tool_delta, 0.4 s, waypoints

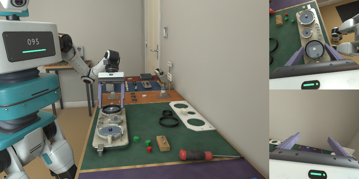R -205 -101 328, 100 7 6, 6 -11 -99, 128. L -122 333 826, -1 86 -52, -100 0 2, 96. Base. Camera 395, -1 29 96, 100 3 0

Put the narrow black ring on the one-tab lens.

L507491484 B500500500
